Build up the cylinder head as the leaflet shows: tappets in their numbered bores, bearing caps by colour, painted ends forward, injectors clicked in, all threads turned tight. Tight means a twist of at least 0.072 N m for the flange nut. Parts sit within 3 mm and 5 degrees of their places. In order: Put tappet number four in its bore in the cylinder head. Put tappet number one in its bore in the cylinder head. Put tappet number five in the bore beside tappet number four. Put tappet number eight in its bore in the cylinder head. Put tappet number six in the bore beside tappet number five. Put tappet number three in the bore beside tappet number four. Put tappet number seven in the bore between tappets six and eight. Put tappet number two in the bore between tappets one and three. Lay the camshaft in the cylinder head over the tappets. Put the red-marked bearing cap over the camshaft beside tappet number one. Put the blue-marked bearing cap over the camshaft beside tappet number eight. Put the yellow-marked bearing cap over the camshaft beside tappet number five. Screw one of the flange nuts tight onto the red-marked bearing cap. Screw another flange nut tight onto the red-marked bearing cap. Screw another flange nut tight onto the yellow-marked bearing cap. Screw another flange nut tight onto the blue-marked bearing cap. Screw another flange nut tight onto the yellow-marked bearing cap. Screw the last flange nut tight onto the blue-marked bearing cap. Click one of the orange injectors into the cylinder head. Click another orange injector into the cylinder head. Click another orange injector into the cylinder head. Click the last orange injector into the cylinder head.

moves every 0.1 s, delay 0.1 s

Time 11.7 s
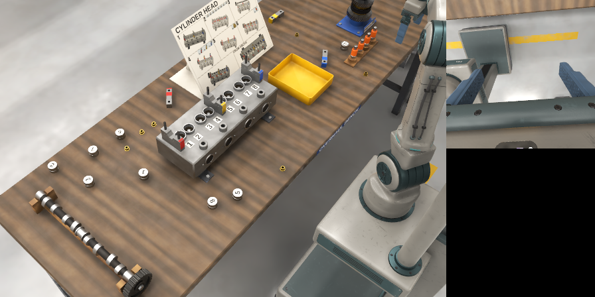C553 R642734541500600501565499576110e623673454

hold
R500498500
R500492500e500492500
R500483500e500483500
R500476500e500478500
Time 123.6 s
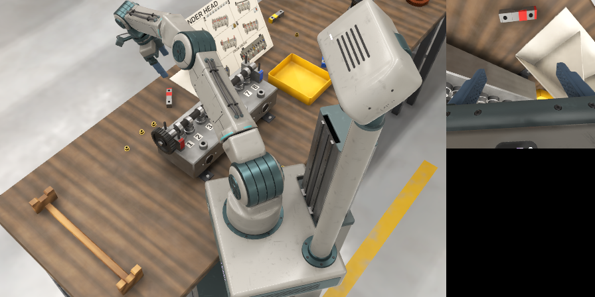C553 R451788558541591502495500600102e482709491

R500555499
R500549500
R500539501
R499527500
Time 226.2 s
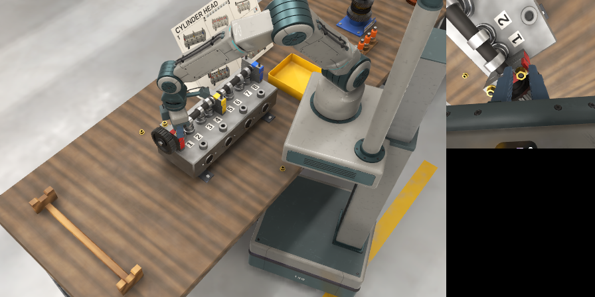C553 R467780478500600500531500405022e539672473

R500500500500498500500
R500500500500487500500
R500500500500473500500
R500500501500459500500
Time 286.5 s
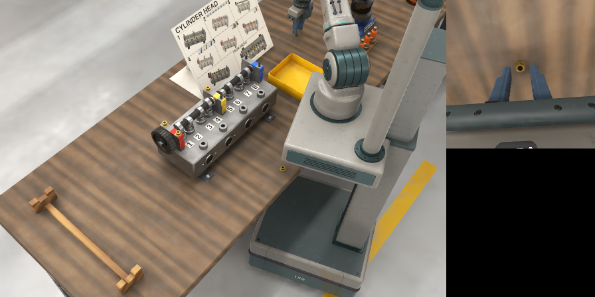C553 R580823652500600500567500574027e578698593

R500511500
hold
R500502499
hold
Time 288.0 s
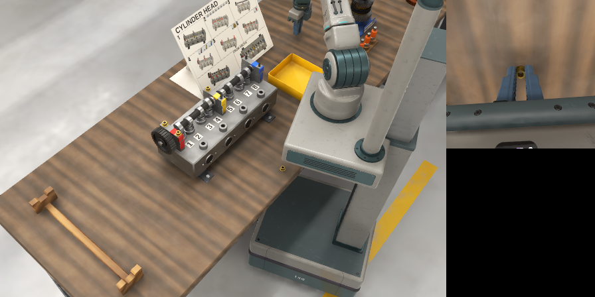C553 R578822649500600500552500585012e580694591

R479475467500462500500
R476474463500461500500
R475474461499461500500
R474475460499461500500
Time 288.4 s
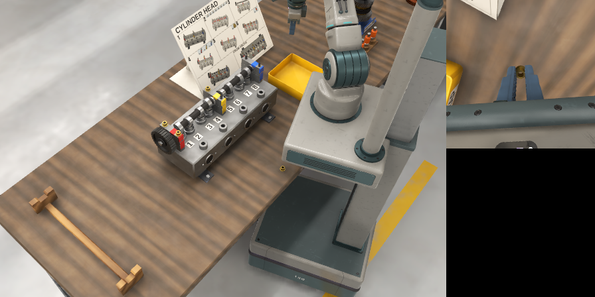C553 R569811635500600501500499600012e580680582

R473475459499461500500
R473475458499461500500
R473475458499461500500
R474475458500461501500
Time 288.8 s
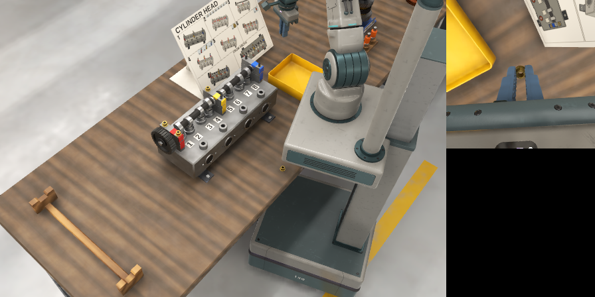C553 R559802620500600500451500587012e580672573

R474476458500462501500
R473476458499462500500
R473477458499461500500
R473477458499461500500
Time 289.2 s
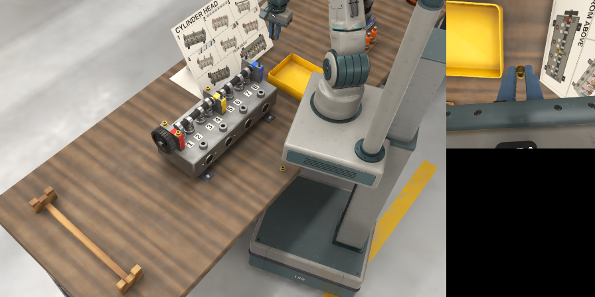C553 R547791602500600500412500547012e580662561

R474478458499461500500
R473478459499462500500
R474479460499462500500
R475480462500461501500
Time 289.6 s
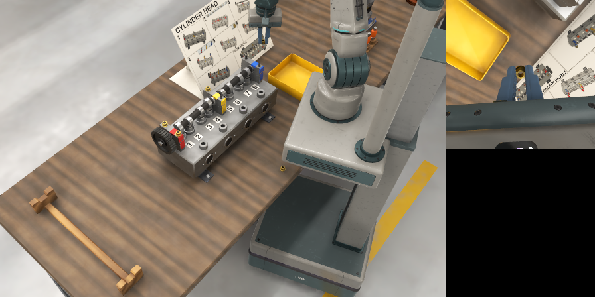C553 R534781583501600500401501485012e581655547

R476482463499461501500
R478484465499462500500
R480487470499463500500
R486494479499469500500
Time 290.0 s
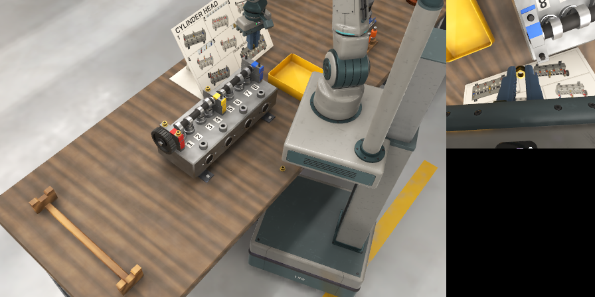C553 R524773567500600500425500434012e581652540

R492500488499477501500
R496506495500488501500
R499509498500496500500
R500507499
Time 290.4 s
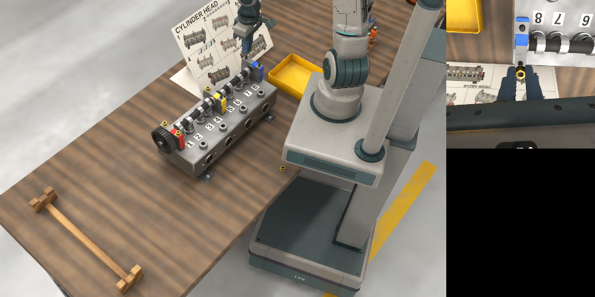C553 R521774563500600500446500416012e580653542

hold
hold
hold
hold
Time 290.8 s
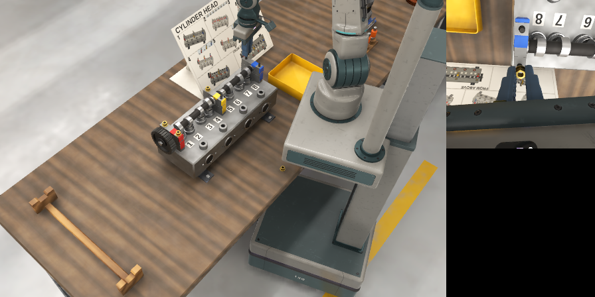C553 R521775563500600500446500416012e579654543

R499501502
R499502503
R499504502
R499505501
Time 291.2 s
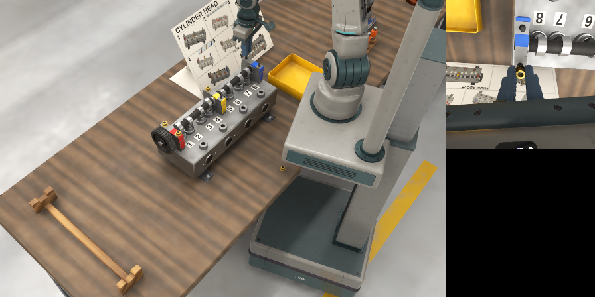C553 R521775563500600500446500416012e579654544

R500505499
R500506500
R500506500
R500506500
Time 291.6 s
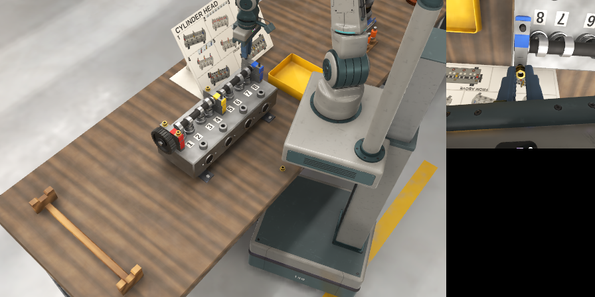C553 R521778563500600500446500416012e578655546

R500506500
R499505500
R500500500
hold
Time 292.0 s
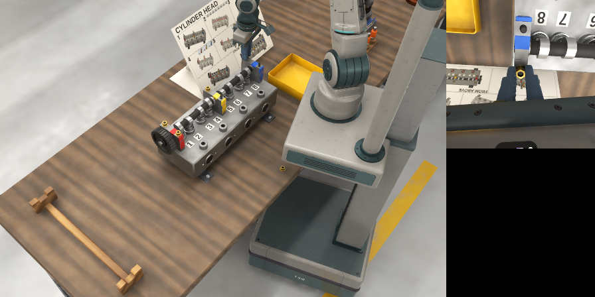C553 R521779563500600500446500416012e577655547

hold
hold
hold
hold
R499500500500512500500
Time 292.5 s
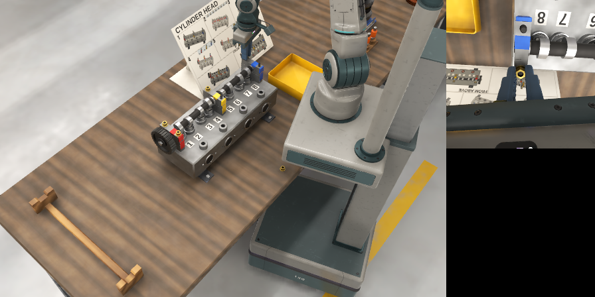C553 R521779563500600500446500416012e577655547

R499500500500527500500
R499500500501542500500
R499500500501551500500
R499500500501556500500
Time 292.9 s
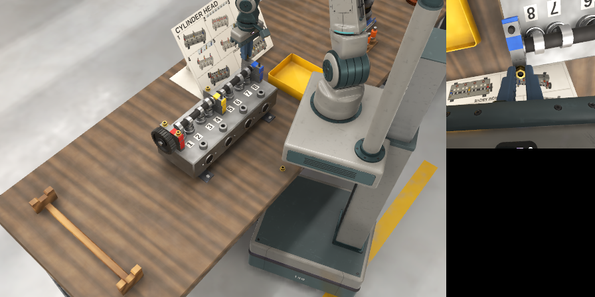C553 R521779563500600500415500447012e575654543

R499500500501557500500
R499500500501557500500
R499500500501557500500
R499500500501557500500
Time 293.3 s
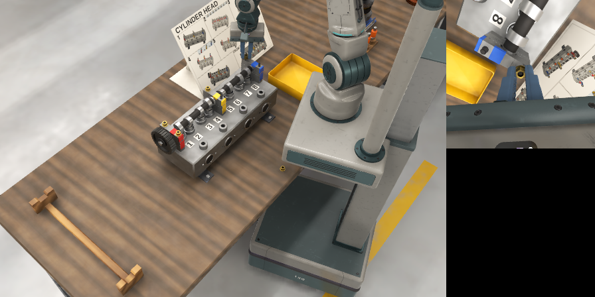C553 R521779563500600500404500527012e572653539

R499500500500557500500
R499500500500557500500
R499500500501557500500
R499500500501557500500
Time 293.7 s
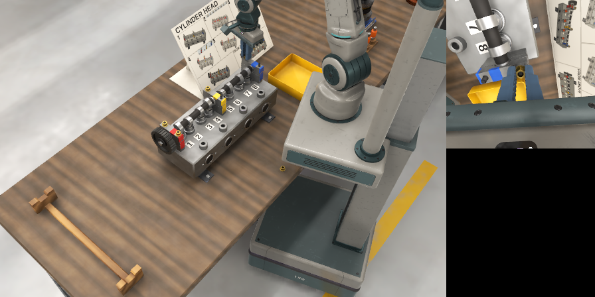C553 R521779563500600500455500589012e569653535

R499500500500557500500
R499500500500557500500
R499500500500557500500
R500500500501558500500
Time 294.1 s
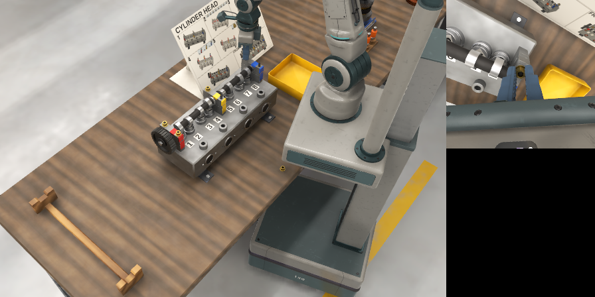C553 R520779563500600500526500597012e567653533

R500500500501558500500
R500500500500557500500
R500500500500557500500
R500500500500557500500
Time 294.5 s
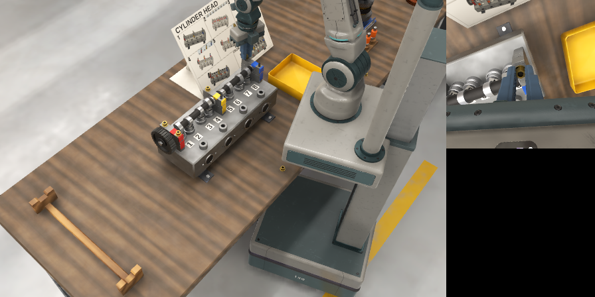C553 R521780564500600500593500536012e564653529

R500500500500557500500
R500500500500557499500
R500500500500557499500
R500500500501557499500
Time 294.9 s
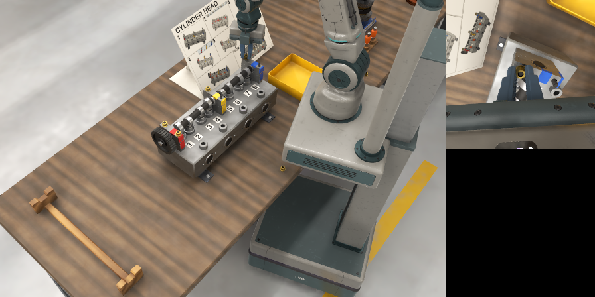C553 R521780564500600500594500465012e563653527

R500500500501557499500
R500500499501557500500
R500500499501557500500
R500500499500557500500e495501495
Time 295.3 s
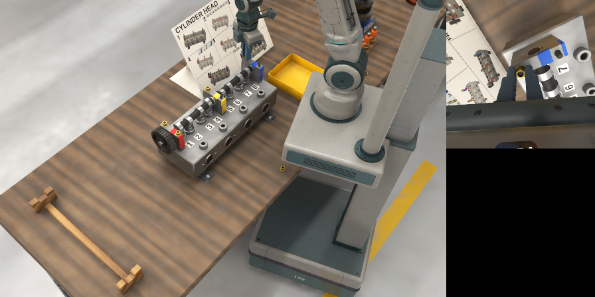C553 R521780564500600500537500407012e560653524

R500500499500555500500
R500500499500547500500
R500500499500536499510
R500500499500520499500
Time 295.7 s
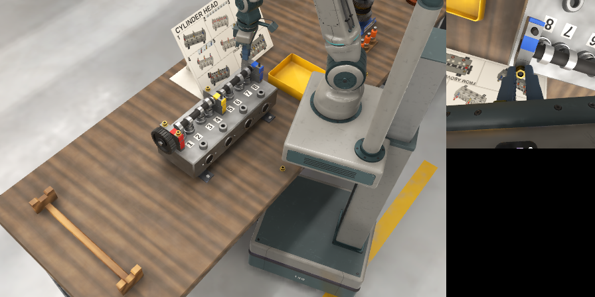C553 R521780564500600500462500408012e558653521

hold
hold
R500500501500498500500
R500500500500487500500
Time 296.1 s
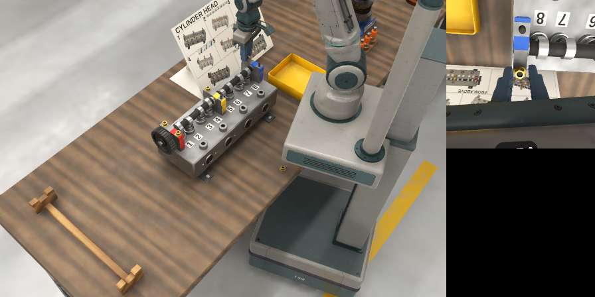C553 R521780563500600500446500416022e557654520

R500500500500474501500
R500500501500459501500
R500500501499449500500
R500500500499444500500
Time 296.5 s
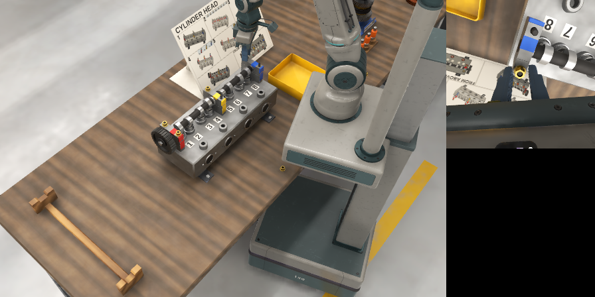C553 R520780563500600500488500401022e559653522

R500500500500443500500
R501500500500443501500
R500499500499443500500
R500500501499443500500
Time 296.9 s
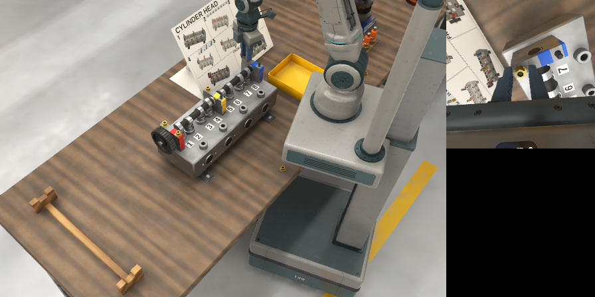C553 R521780563500600500557500418022e561653525

R499500500499443500500
R500500500500443500500
R500500500500443501500
R500500500499443500500
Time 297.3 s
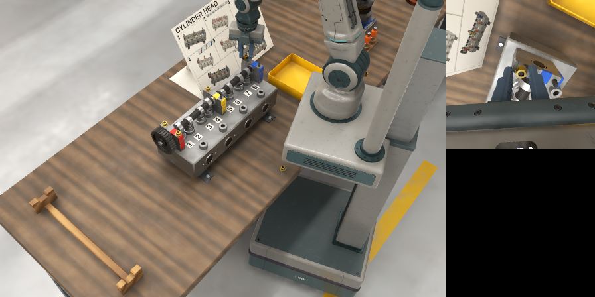C553 R520780564500600500600500497022e564653528

R500500500499443500500
R500500500499443500500
R500500500500443500500
R500500500500442500500
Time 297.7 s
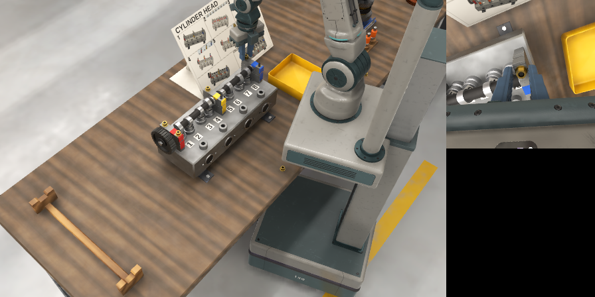C553 R520780563500600500577500564022e565653531

R500500500499442500500
R500500500499443500500
R500500500499443501500e508501510
R500500500500443500500
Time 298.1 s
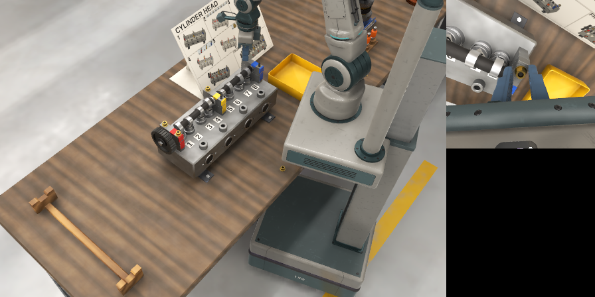C553 R520780564500600500504500600022e567653533

R501500500500443500500
R500500500500443500500
R500500500499443500500
R500499500499443500500
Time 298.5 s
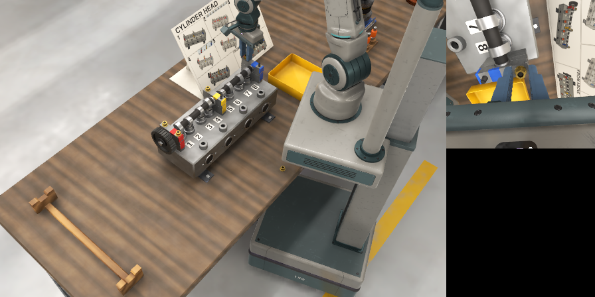C553 R520780563500600500429500570022e570653537

R500500500499443500500
R500500500500443501500
R500500500500443501500
R500500500500443500500
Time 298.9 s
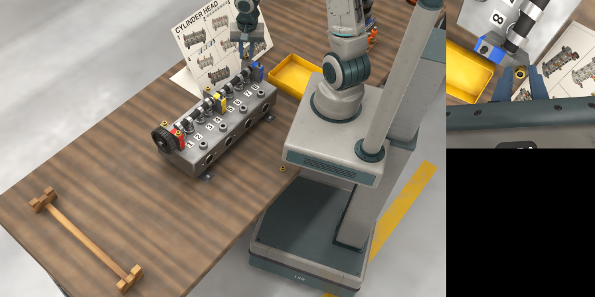C553 R520780563500600500401500484022e574654542

R500500500499445500500
R500500501499454500500e509504514
R501500501500465500500
R500500500500480500500
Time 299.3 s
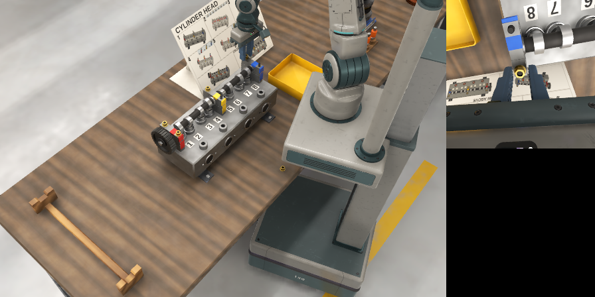C553 R520780563500600500432500427022e576655546

hold
hold
R500500500500500500484
hold
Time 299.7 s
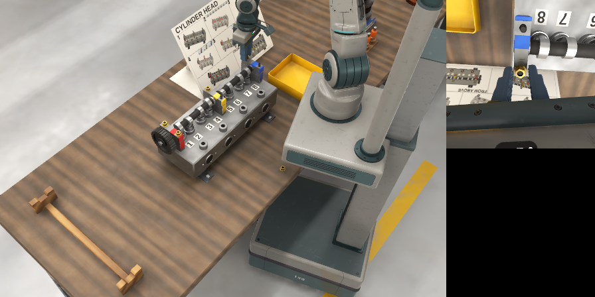C553 R520780563500600500446500416022e577656547

hold
R500500500
hold
hold
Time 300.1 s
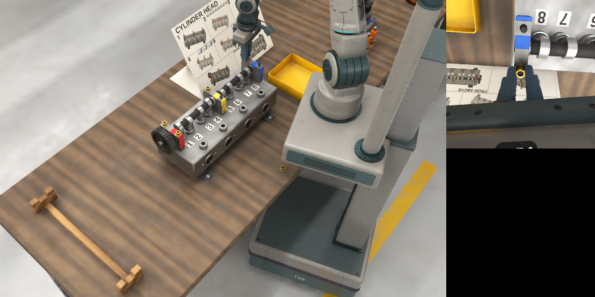C553 R520780563500600500447500415012e577656547

R500500500500513500500
R500500500500528500500
R500500500500542500500
R500500499501551500500
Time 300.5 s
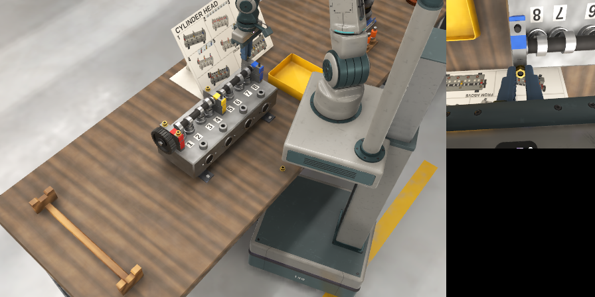C553 R520780563500600500426500433012e575655545

R500500499501556500500
R500500499501557500500
R500500499500557500500
R499500499500557500500
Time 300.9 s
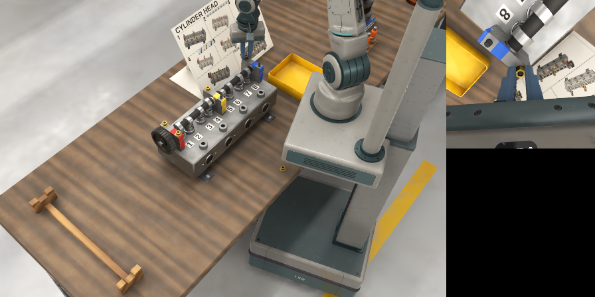C553 R521780564500600500400500497012e573654541

R499500499500557500500
R499500499500557500500
R499500500500557499500
R499500500500557499500
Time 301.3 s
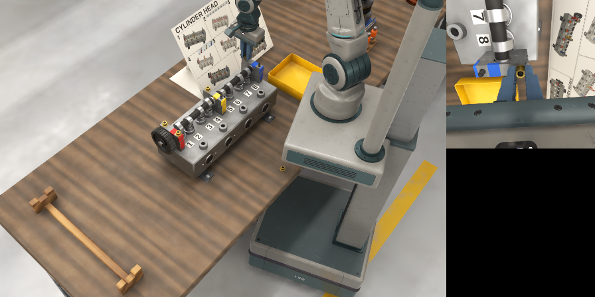C553 R521780564500600500430500572012e570653537

R499500500501557500500
R499500500501557500500
R499500500501557500500
R499500500500557500500
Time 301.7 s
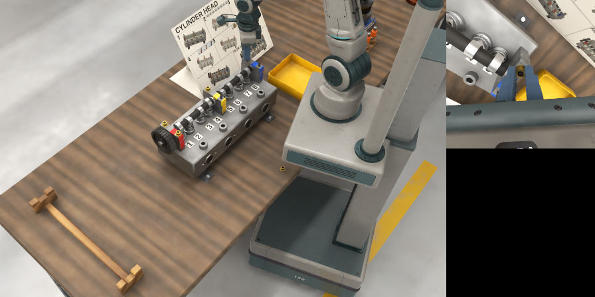C553 R521780563500600500506500600012e568653533

R499500500500557500500
R499500500501557500500
R499500500501557500500
R499500500501557500500
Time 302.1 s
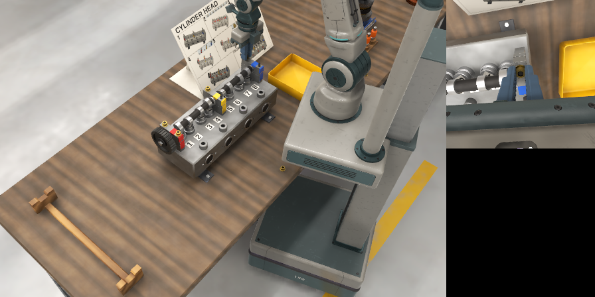C553 R521780563500600500584500555012e565653530

R499500500500557500500
R500500500500557500500
R500500500501557499500
R500500500501557499500
